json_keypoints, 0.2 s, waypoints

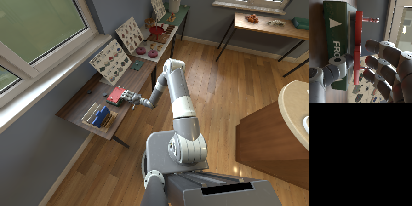R 572 379 815, 43 90 -9, 4 8 100, 19, tips 0 -24 176, 30 17 178, 0 18 178, -30 16 177. Base. Camera 8 150 1605, 51 -5 -86, -9 -100 0
{"arm": {"points": [520.5, 271.4, 825.5, 571.4, 377.6, 795.5, 572.9, 380.8, 834.7], "thumb": [0.0, -24.3, 175.8], "index": [30.3, 16.5, 177.5], "middle": [0.0, 18.3, 177.9], "ring": [-30.3, 16.5, 177.4]}, "base": [0.0, 0.0, 0.000]}

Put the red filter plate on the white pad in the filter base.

{"arm": {"points": [517.2, 265.2, 825.6, 567.5, 370.5, 792.3, 569.6, 374.7, 828.9], "thumb": [0.0, -22.9, 175.4], "index": [30.3, 17.5, 177.7], "middle": [0.0, 17.7, 177.7], "ring": [-30.3, 17.1, 177.6]}, "base": [-0.2, 0.0, 0.000]}
